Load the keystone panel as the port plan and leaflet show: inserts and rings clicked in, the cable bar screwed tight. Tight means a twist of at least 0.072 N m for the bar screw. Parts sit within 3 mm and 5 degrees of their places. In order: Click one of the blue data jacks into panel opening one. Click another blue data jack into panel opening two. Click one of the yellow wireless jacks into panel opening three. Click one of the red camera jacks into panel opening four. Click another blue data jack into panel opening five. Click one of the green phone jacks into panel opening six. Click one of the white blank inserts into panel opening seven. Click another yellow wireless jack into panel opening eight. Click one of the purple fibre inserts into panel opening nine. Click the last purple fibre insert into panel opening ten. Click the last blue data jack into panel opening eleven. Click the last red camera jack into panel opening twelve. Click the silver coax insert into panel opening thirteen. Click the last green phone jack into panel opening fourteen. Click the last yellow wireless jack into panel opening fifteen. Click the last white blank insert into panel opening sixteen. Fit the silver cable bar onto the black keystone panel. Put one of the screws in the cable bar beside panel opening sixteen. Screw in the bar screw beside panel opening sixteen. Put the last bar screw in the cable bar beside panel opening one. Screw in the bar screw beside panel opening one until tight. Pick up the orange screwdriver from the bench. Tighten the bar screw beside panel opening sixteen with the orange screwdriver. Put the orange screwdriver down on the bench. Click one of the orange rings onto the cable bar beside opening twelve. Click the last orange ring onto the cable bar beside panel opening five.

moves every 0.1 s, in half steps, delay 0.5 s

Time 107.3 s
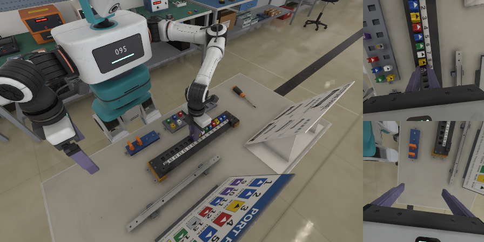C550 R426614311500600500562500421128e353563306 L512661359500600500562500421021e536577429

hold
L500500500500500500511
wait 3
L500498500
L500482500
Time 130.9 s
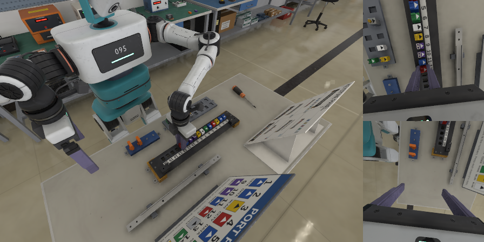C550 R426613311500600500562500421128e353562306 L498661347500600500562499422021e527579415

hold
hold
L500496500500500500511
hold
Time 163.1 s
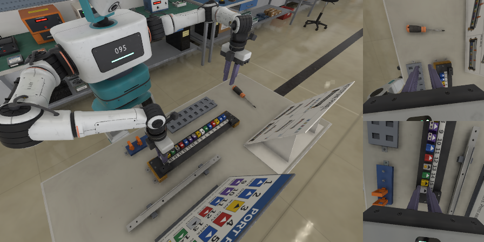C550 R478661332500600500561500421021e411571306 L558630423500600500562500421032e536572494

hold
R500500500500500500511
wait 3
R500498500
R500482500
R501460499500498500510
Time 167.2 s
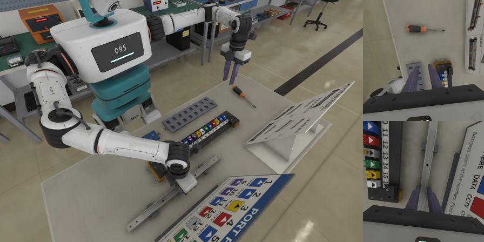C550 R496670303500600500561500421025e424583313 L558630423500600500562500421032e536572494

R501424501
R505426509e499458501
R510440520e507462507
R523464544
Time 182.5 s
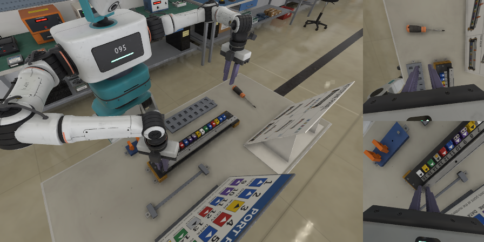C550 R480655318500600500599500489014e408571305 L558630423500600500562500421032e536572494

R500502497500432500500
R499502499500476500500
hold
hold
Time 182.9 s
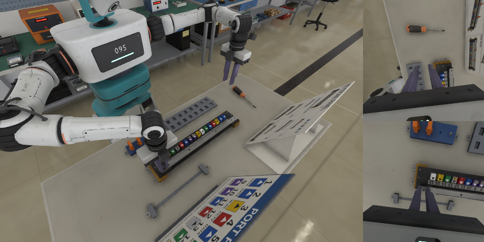C550 R480655318501600500571499570014e407572304 L558630423500600500562500421032e536572494

hold
R499502499500510500500
R499502499500550500500e501490501
R499502499500594500500
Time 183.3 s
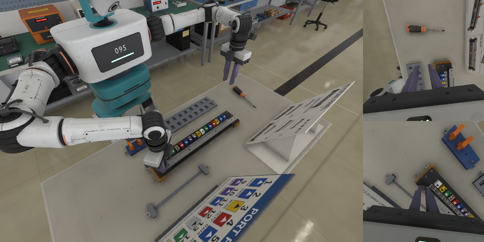C550 R480655318500600500526500597011e407573304 L558630423500600500562500421032e536572494

R499502499500614500500
R499502499500616500500
R499502499500616500500
R499502499500618500500e501492501
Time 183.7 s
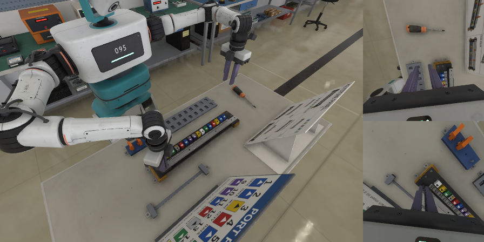C550 R480655318500600500528500596008e407573304 L558630423500600500562500421032e536572494

R499502499500618500500
R499502499500616500500
R499502499500616500500
R499502499500618500500e503486503
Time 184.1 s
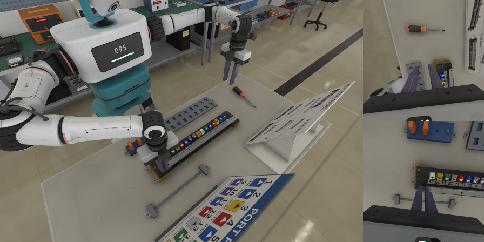C550 R480655318500600500587500549008e408572305 L558630423500600500562500421032e536572494

R499502499500618500500
R499502499500616500500
R499502499500616500500
R499502499500618500500
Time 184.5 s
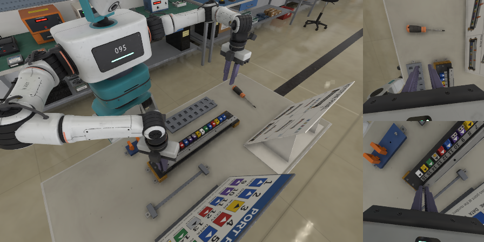C550 R480655318500600500593500463008e408571305 L558630423500600500562500421032e536572494

R499502499500618500500e503488503
R499502499500616500500
R499502499500616500500
R499502499500616500500
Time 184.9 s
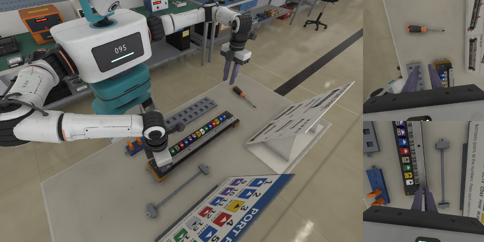C550 R480655318500600500530500405008e408568305 L558630423500600500562500421032e536572494

R499502499500616500500e504486504
R499502499501616501500
R499502499501616501500
R499502499500616500500
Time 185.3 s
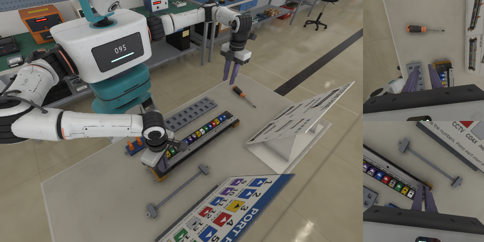C550 R480655318500600500445500416008e409566306 L558630423500600500562500421032e536572494

R499502499499616501500e507482507
R500502500500608503510
R500502500500568500506
hold
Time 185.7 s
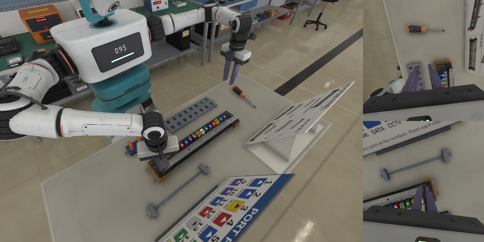C550 R480655318501600501401501489008e409564306 L558630423500600500562500421032e536572494

R500502500500502500500
R500502500
hold
hold
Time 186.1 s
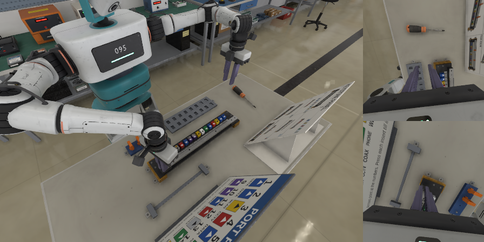C550 R480655318500600500427500568008e410561308 L558630423500600500562500421032e536572494

hold
R503500500500450500500
R503500500500400500500
R503500500500384500500
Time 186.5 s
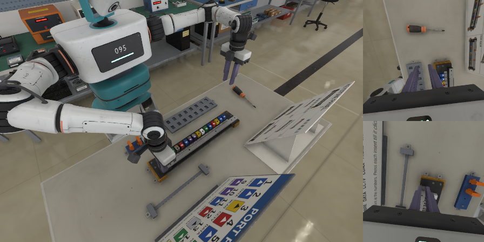C550 R480655318500600500435500576014e410560308 L558630423500600500562500421032e536572494

R500500500500384500500e497508497
R500500500499384499500
R500500500499384499500
R500500503500384500500
R500500500500384500500
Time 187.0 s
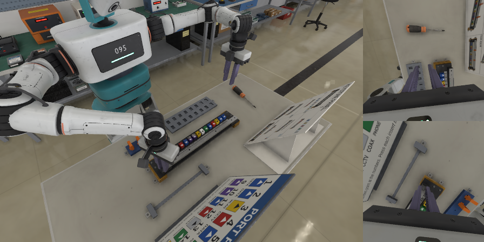C550 R480655318500600500407500537014e410562307 L558630423500600500562500421032e536572494

R500500500500384500500
R500500500500384500500e499506499
R500500500500384500500
R500500500500384500500
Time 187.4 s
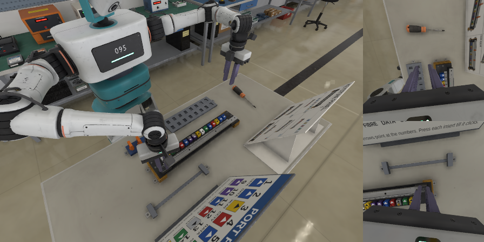C550 R480655318500600500408500462014e409565306 L558630423500600500562500421032e536572494

R500500500500384500500
R501500499500384500500
R500500500500386500500e499506499
R500500500500386500500
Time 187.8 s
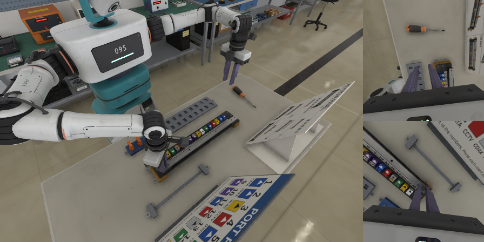C550 R480655318500600500482500402014e409567306 L558630423500600500562500421032e536572494

R500500500500384500500
R500500500500384500500
R500500500500384500500e500500500
R500500500500384500500
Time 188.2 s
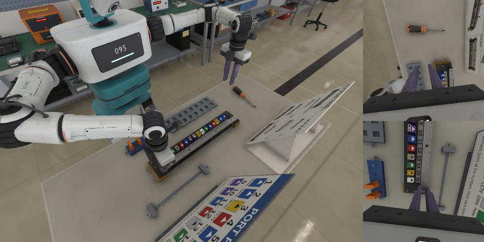C550 R480655318500600500556500417014e408570305 L558630423500600500562500421032e536572494

R501500501500384500500
R500500500500384500500
R499500499499384501500
R500500500500392500486
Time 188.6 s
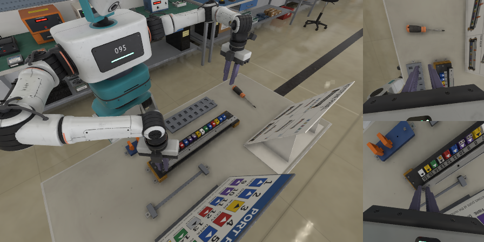C550 R480655318500600500600500501014e408571305 L558630423500600500562500421032e536572494

R501500501500434500500
R500500500500478500500
R500500500500496500500
hold
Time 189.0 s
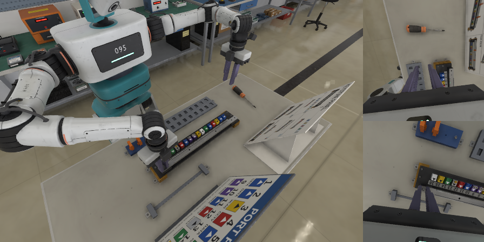C550 R480655318500600500571500571014e408573304 L558630423500600500562500421032e536572494

hold
R500500500500508500500
R500500500500550500500e501490501
R500500500500594500500
